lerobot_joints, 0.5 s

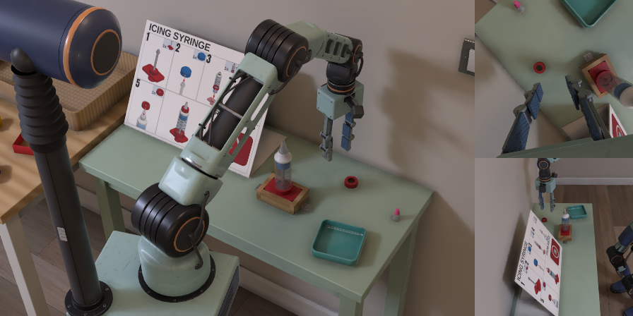R joints 28 48 13 80 -12 54 -67, 578 -204 913, -1 0 -100, -81 58 1, 49. Torso joints 381. Base. Camera -867 -442 2191, 70 24 -67, 29 -95 -3
{"j1.pos": 28.3, "j2.pos": 47.7, "j3.pos": 12.7, "j4.pos": 80.0, "j5.pos": -11.8, "j6.pos": 54.1, "j7.pos": -67.0, "grip.pos": 36, "t1.pos": 381.2, "forward.pos": 0.0, "left.pos": 0.0, "turn_left.pos": 0.0}

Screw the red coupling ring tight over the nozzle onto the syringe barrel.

{"j1.pos": 30.9, "j2.pos": 58.6, "j3.pos": 14.2, "j4.pos": 70.1, "j5.pos": -15.6, "j6.pos": 53.2, "j7.pos": -80.1, "grip.pos": 36, "t1.pos": 381.3, "forward.pos": -0.1, "left.pos": 0.0, "turn_left.pos": 0.0}
